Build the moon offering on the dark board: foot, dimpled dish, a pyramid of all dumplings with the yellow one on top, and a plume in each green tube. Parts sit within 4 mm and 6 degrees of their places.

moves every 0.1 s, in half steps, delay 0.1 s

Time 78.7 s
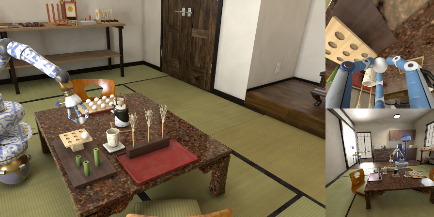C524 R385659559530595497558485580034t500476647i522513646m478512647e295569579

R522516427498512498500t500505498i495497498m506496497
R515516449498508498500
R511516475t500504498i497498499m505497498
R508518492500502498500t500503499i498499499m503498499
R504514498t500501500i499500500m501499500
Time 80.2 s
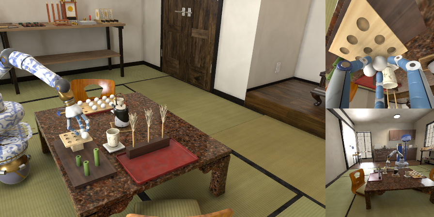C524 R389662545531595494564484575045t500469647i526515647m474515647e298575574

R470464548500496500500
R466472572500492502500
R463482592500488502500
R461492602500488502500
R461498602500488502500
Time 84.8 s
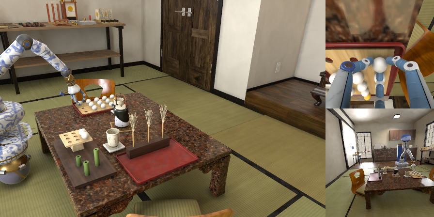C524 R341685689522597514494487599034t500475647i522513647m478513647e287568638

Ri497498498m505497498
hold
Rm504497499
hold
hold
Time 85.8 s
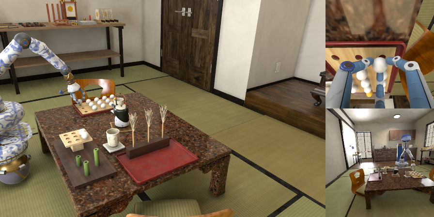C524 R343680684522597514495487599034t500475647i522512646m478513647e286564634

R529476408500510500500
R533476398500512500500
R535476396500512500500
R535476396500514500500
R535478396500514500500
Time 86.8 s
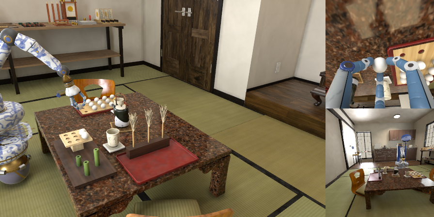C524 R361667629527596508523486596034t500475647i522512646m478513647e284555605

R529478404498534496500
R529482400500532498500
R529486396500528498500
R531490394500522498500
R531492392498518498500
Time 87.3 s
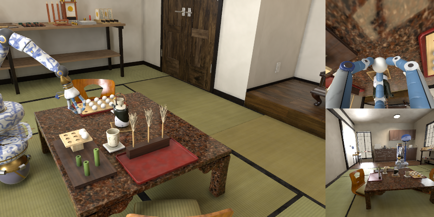C524 R369663601529596500548485586034t500475647i522513646m478513646e284556598

R531494392500516498500
R531496396500514498500
R533496394500514498500
R533496394498514498500
R531498396498512498500
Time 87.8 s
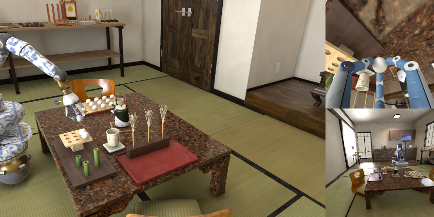C524 R377661572530595496559485579034t500475647i522513646m478513646e289561586

R531502402500510500500
R526504419500508500500
R519508445500506498500
R514514469
R510520491t500503499i498499500m503497499
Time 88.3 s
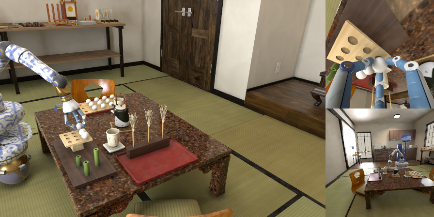C524 R384663553530595495564484575034t500475647i522513646m478513646e294569577

R504514500t500501500i499500500m501499500
R502506500t500499500i501500500m499500500
Rt500499500i501501500m499501500
Rt500498500i502501500m498501500
Rt500497500i502501500m498501500
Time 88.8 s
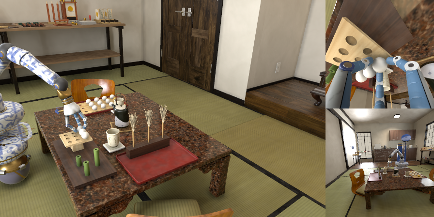C524 R384665553530595494564484575037t500474647i523514646m477514647e295570577

hold
R498496500
R494486500
R490474507t500498500i502501500m498501500
R487466525500496500500
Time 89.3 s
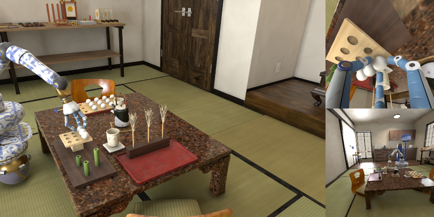C524 R383662554530595494564484575042t500471647i525514646m475515647e294568578

R484464549500494500500i502501500
R482470577500490502500
R483480597500486502500
R483490607500484502500
R486498609500484502500
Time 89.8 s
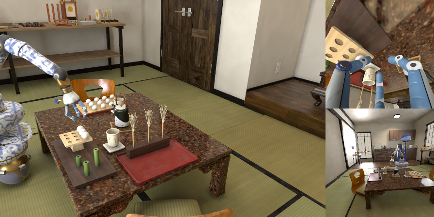C524 R379656575531595497556485581045t500469647i527515646m473515647e288560587

R488502609500482502500
R488504609500482502500
R489510607500482502500
R492512609500482502500
R491516607500478502500
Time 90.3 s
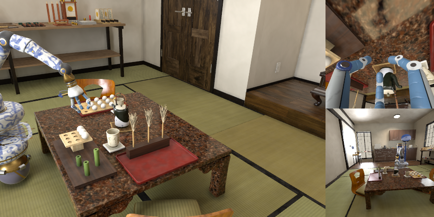C524 R376658605529596501542486589045t500469647i527515646m473515647e287558598

R493520606500474502500
R495526604500472502500
R495530604500468502500
R493528602502468502500
R491528605502468502500
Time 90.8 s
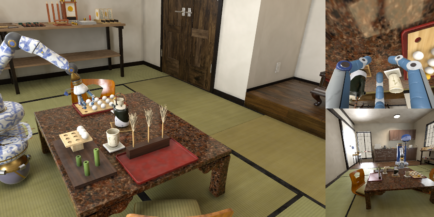C524 R374665634526596509517487598045t500469647i527515646m473515647e292562606

R493524602500472502500
R491524605500476502500
R491522601500480500500
R493520590500484500500
R496514568
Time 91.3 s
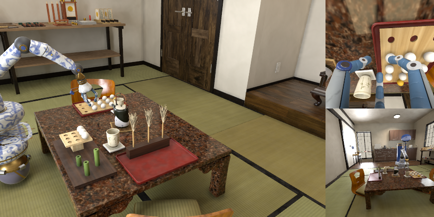C524 R372671661522597513496488599045t500469647i527515646m473515647e298569618

R496510544502496500500
R499504520
hold
hold
hold
hold
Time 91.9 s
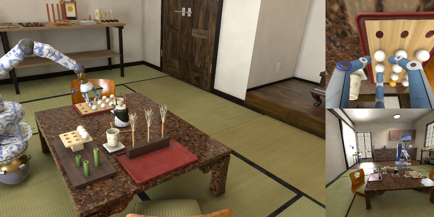C524 R371673667522597514494487599045t500469647i527515646m473515647e299571620

R502512502t500502499i498499500m502499499
R506526504
R510542507t500501500i499499500m501499500
R510548507
R508542508
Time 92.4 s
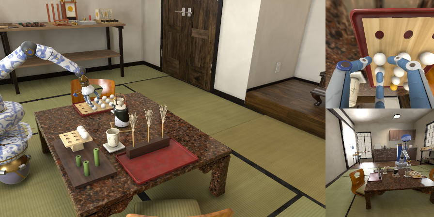C524 R373681668522597514494487599042t500471647i525514646m475514647e302577622

R506530506
R504516502
hold
R500498500
Rt500503500i498499500m503499500
Rt500505500i496498500m505498500
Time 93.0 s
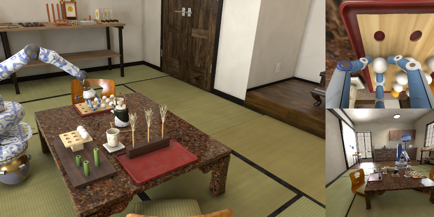C524 R374685669522597514494487599042t500471647i525514646m475514647e304579623

Rt500506500m505498500
Ri496498500m504497500
Rt500502499i498499499m503498499
Rt500505498i495497498m506496497
hold
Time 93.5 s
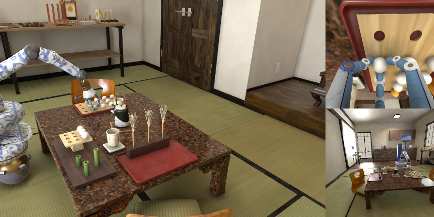C524 R374685669522597514494487599035t500475647i522513647m478513647e304579623

Rt500504499i497498499m504497498
hold
hold
R498488500
R498478496
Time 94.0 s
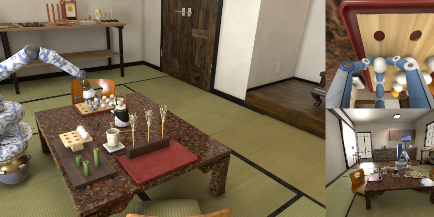C524 R374684669522597514494487599034t500475647i522512646m478513647e303579623

R499474480500502500500
R500478460500504500500
R501474436500506500500
R502472414500510500500
R503470404500512500500
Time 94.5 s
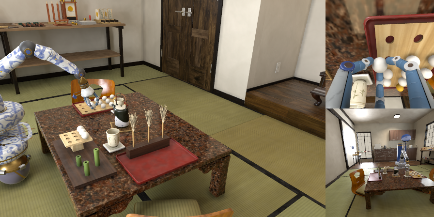C524 R374677655523596513499487599034t500475647i522513646m478513647e300572615

R503470400500512500500
R501470398498512500500
R501470398498512500500
R503472398500512500500
R503472400500512500500
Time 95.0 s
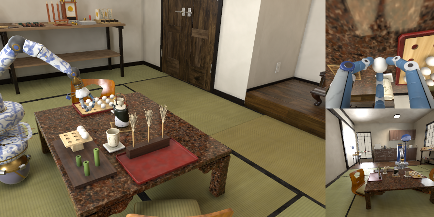C524 R375669628525596511510486599034t500475647i522513646m478513647e294564601

R501470400500514500500
R501470400500516500500
R501470400500516498500
R501470400500518498500
R499468400500520500500
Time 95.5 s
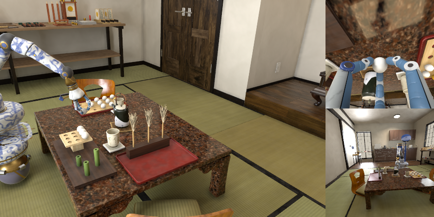C524 R375661600527596507524486596034t500475647i522513646m478513647e288559590

R501466400498522500500
R503468402498524498500
R505472398500526498500
R509474397500524498500
R511480399500522498500
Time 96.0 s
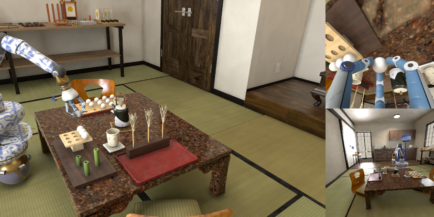C524 R376653573530596501544485588034t500475647i522513646m478513647e285559583

R513488399500520500500
R517494399500520500500
R519502397498518498500
R521510399498518498500
R525526407500516498500
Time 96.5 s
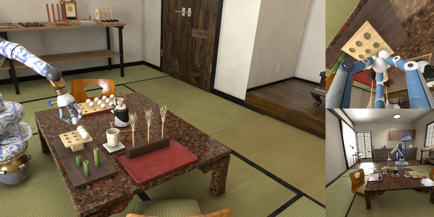C524 R381652545530595496559485579034t500475647i522513646m478513647e290567573

R528540416500512498500t500504498i496498498
R525548443498508498500t500505498i495498498m505496498
R518548469
R513538489
R510524495t500504499i497498499m504497499
